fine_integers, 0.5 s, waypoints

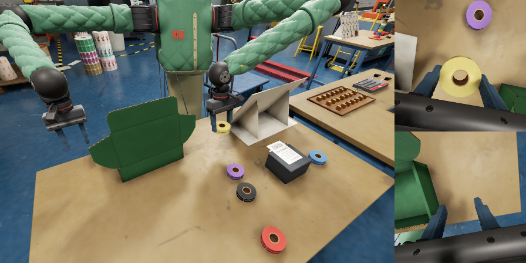R 783 -420 159, 16 7 -98, 42 -91 0, 50. L 704 107 138, 16 8 -98, 43 -90 0, 66. Base. Camera 1326 -66 611, -78 9 -62, 10 99 1
78314,-42046,15885,-30185,-6654,-2623,4968,70361,10654,13789,-30118,-6765,-2734,6555,0,0,0

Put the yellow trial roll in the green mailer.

78373,-42010,15946,-30268,-6457,-2618,4968,61597,-1004,13698,-30267,-6666,-2619,5610,6,40,-2
